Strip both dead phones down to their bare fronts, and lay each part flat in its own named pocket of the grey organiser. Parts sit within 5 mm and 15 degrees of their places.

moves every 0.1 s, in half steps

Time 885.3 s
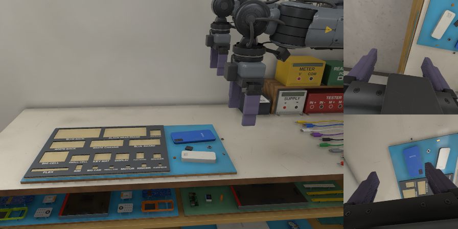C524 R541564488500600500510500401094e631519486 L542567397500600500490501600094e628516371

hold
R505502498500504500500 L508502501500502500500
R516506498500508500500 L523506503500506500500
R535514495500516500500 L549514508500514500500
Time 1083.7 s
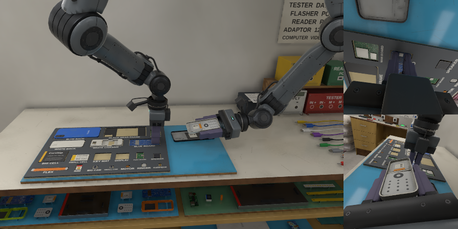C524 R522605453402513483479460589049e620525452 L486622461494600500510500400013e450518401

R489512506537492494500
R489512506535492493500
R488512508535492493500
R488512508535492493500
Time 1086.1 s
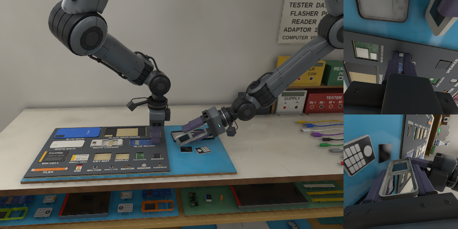C524 R513614459411544491461414466049e623523458 L486622460494600500510500400013e450518401

R500500500502498501500
hold
hold
R499494502
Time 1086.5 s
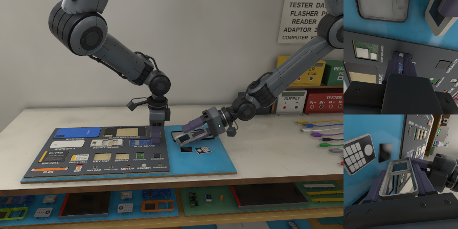C524 R513614459411544490462414465049e623523458 L486622461494600500510500400013e450518401

R500488504
R501482507493502501500
R504480506484504502500
R506482502475506502500
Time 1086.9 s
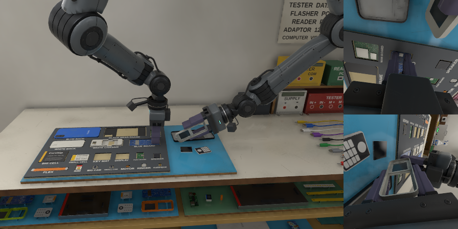C524 R514610460410543489462412471049e626522459 L486622460494600500510500400013e450518401

R507490494469508502500
R508494491466508503500
R508496491464508502500
R509494493464508502500
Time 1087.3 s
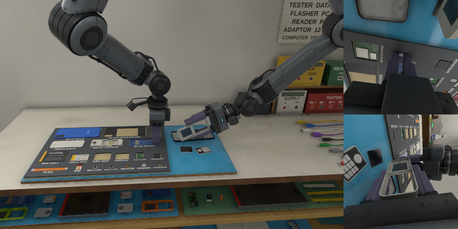C524 R515609459409538485462407496049e626522458 L486622460494600500510500400013e450518401

R508494492464508502500
R508494492464506502500
R508494492464508504500
R509494495465508505500
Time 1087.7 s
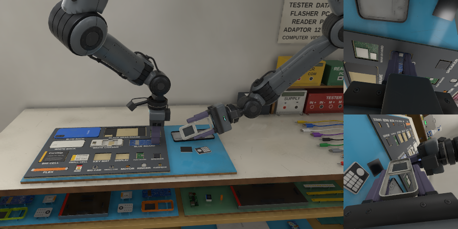C524 R517607457407532481464409520049e625523457 L486622460494600500510500400013e450518401

R509494493464508502500
R509494493464508502500
R509494493464508502500
R508494492464508502500
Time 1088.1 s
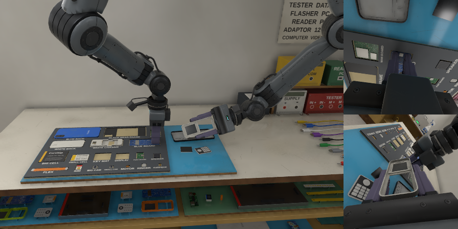C524 R519606456405524479469419550049e624523456 L486622460494600500510500400013e450518401

R508494492464508502500
R509494493466508503500
R509494493466508503500
R509494493464506502500
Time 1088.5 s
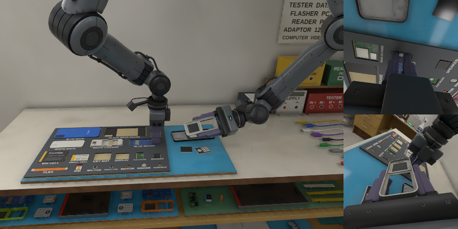C524 R521605454403516480474435571049e622524454 L486622461494600500510500400013e450518401

R507494494464506502500 L500498500
R508494497464508502500 L503486499
R509494495464508502500 L508472497
R509494493464508502500 L523458492498500499500
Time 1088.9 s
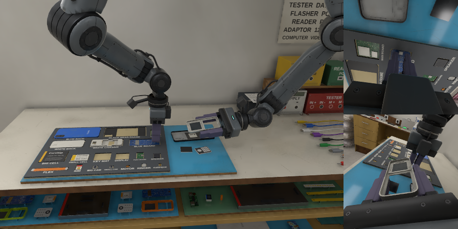C524 R523603453402509481479457588049e620524453 L487619460494600500509501400013e450518399

R509494495464508504500 L541444489499500497540
R511496494464508502500 L561432485499500497540
R509496495466508503500 L569426481499500497540
R509496495466508503500 L576426480500500496540
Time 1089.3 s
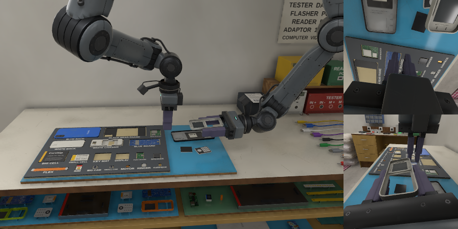C524 R525602452401504485485479597049e617525452 L497607458496600500509500400013e456521394

R508494497469508502500e499500493 L577434478500500496540e600532458
R506496496478506501500 L581452478499498497537e609528448
R506498496487504501500 L584472475499498497500e584514460
R500498500493502501500 L567486481e543506481
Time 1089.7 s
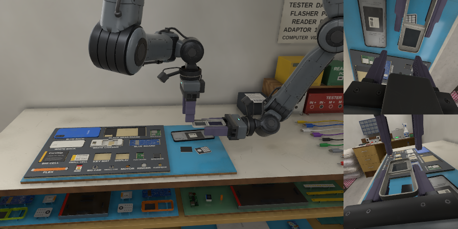C524 R527601451400499491491499600049e617525450 L516594452499600500510500401058e476526385

L541494489501500498500
L519498495
L505500498
hold
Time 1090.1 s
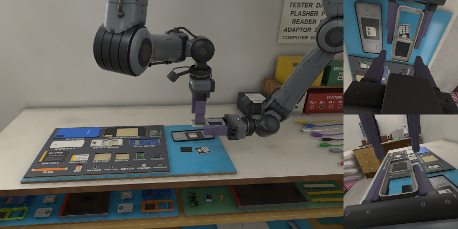C524 R526601451400499491491500600049e617525450 L522593451500600500510500401058e477526384

hold
L500512500500502500497
L499522497499502502500
L496522498
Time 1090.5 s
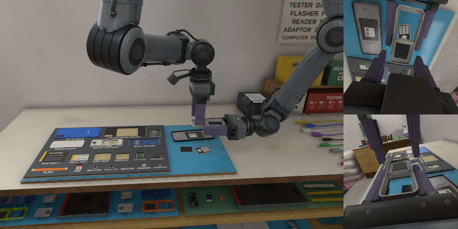C524 R526601451400499491491500600049e617525450 L522596450499600500509500400056e473526387

L501518498
L500512500
L500506500
L500502500
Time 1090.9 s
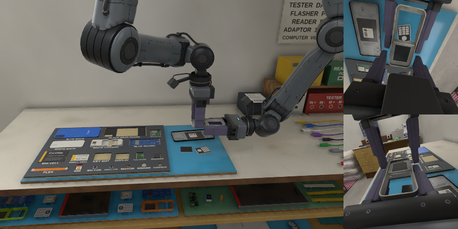C524 R526601451400499491491500600049e617525450 L522598450499600500509500400055e470525389

hold
hold
L500500500500500500485
hold
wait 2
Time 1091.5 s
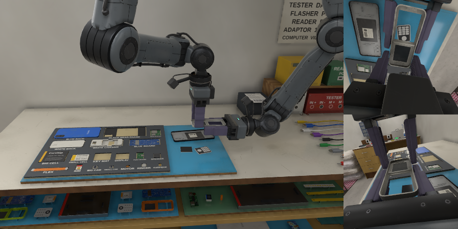C524 R526601451400499491491500600049e617525450 L522598450499600500509500400047e469525389

hold
hold
L500500500500500500494
hold
hold
R500500500500500500510
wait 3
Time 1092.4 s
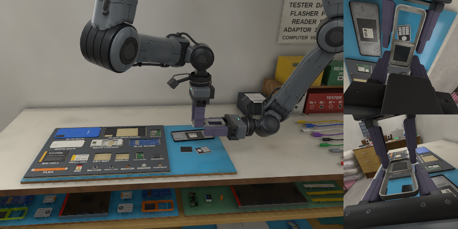C524 R527601451400499491491500600059e617525450 L522598450499600500509500400045e469525389

hold
hold
R506500501
R517500501
R538500503
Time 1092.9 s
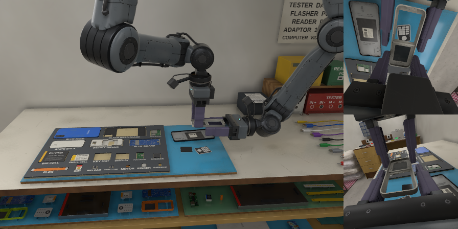C524 R528601451400499491491500600059e618525451 L522598450499600500509500400045e469525389

R560500506
R575502508
R579500508
R577498509 L498506495500502500500
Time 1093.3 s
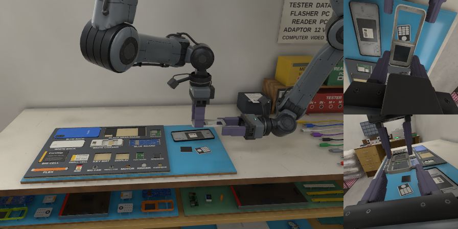C524 R543601453400499491491500600059e625523453 L522598450499600500509500400045e469525389

R575494508 L495514487500504500500
R569492507 L490530476500506500500
R563492505500500500500 L486548461501510498500
R550492504 L480560450501512498500
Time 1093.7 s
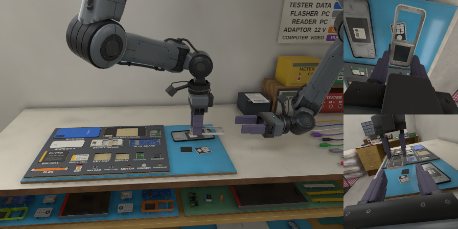C524 R559600454400499491491500600059e633520455 L520605445499600500504500400045e460523392

R533494503 L476564444500514500500
R516498503 L479560448500514500500
R506500501 L481552457501510498500
L488540473501506498500
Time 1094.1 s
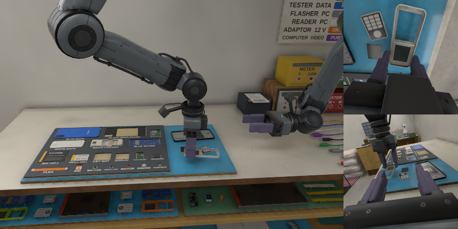C524 R563599455400499491491500600059e635519456 L515618434499600500495500400045e450519395

R500500500 L495530487
L500520496500502500500
L502512501
L500506500500500500510
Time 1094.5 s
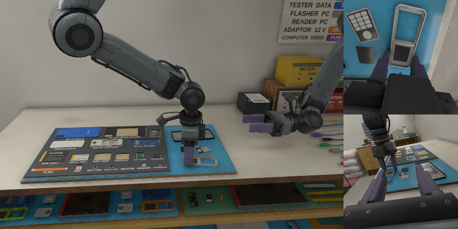C524 R563599455400499491491500600059e635519457 L514623432500600500493500400045e450519396

hold
hold
hold
hold
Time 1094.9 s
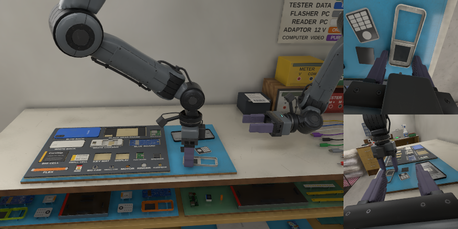C524 R563599455400499491491500600059e635519457 L514623432500600500494500400055e450519396

hold
hold
hold
L499486508
L494476519500498500500
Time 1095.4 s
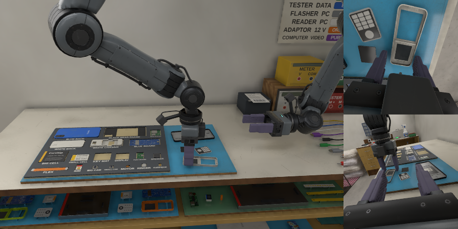C524 R563599455400499491491500600059e635519457 L514621434500600500494500400055e450518396

L485480550500492500500
L481488576498488499485
L483492575498490499500
L488496554500492500500
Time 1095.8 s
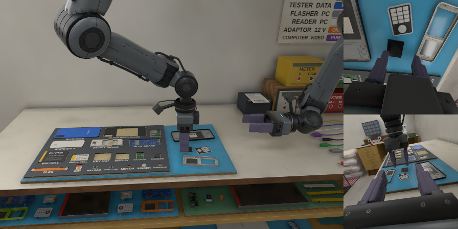C524 R563599455400499491491500600059e635519457 L510619448500600500501500400042e453520399

L494500525
L497500507
hold
hold
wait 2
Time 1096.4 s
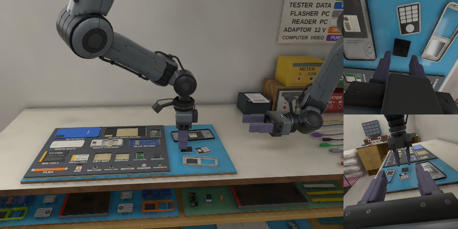C524 R563599455400499491491500600059e635519457 L510619450500600500502500400040e454520401

L499512502
L497524503
L497524501
L500516500
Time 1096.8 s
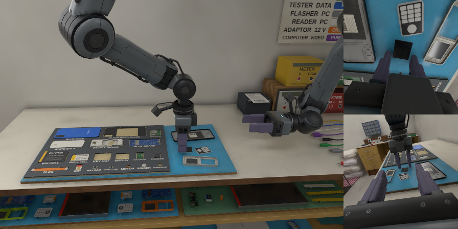C524 R563599455400499491491500600059e635519457 L509623450500600500502500400040e454520402

L500512500
L500508500
hold
L500502500500500500497
L500502500500500500496
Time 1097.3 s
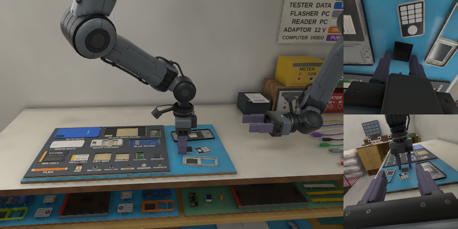C524 R563599455400499491491500600059e635519457 L509624450500600500502500400040e455520403

hold
hold
L501502498500500500497
hold
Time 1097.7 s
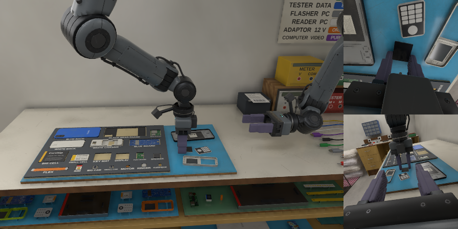C524 R563599455400499491491500600059e635519457 L509624450500600500502500400034e455520403

L501502498501500498497
hold
hold
L500502500500500500496
L500502500500500500508
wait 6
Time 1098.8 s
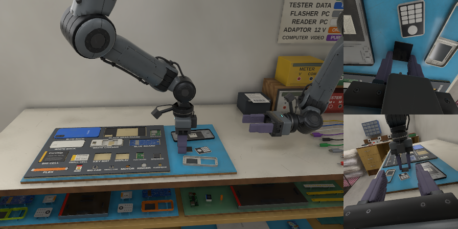C524 R563599455400499491491500600059e635519457 L509624450500600500502500400034e455520403

R500500500501500498483 L500494500
L500482500
L501464498
L507450499
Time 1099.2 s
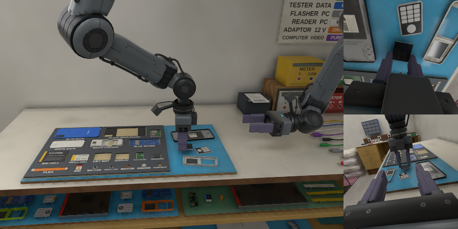C524 R563599455400500491491500600059e636518456 L510620450500600500502500400034e454520401

L523446501500498500500
R500498500 L544444504500496500500
R492492499 L566440504499494502500
R477486497 L580436506499494502500
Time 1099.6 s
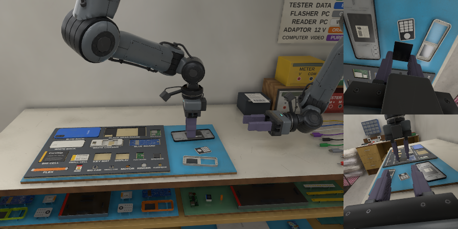C524 R562599455400500491491500600042e636518455 L518607451500600500505500400034e460523398

R457480493 L582436507500494500500
R444474494 L576442506500494500500
R445476496e504498465 L555458504499496502500
R453486498e498500480 L536472502
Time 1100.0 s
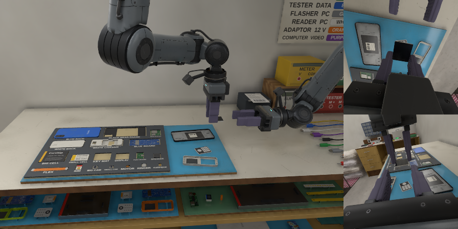C524 R553594453400500491491500600042e637517447 L533595452500600500509500400034e479527394

R460494496e490506487 L516486503500498500500
R465498496
R476500496
R487500499
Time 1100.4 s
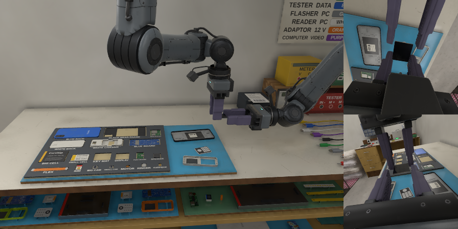C524 R544593453400500491491500600042e635518444 L536593452500600500510500400034e482527393

R494500499
R497500501
hold
hold
R498500499
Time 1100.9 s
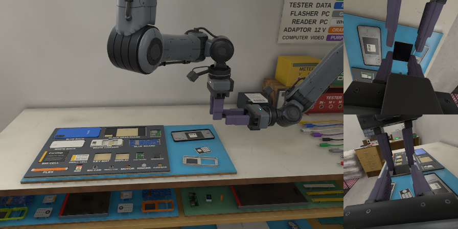C524 R544593453400500491491500600042e635519444 L536593452500600500510500400034e482527393

R496500500
R491498501
R488498502
R489500500
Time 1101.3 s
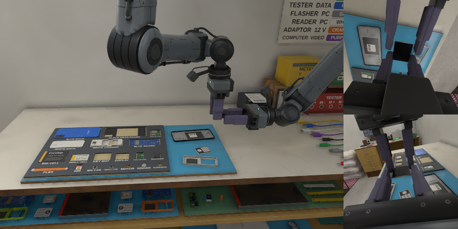C524 R542593453400500491491500600042e634519444 L536593452500600500510500400034e482527393

R494500499
hold
R500500500500500500497
R499500502500500500496
hold
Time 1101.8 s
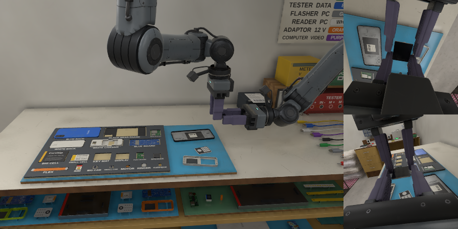C524 R541593453400500491491500600042e633519444 L536593452500600500510500400034e482527393

hold
hold
R501500498500500500497
hold
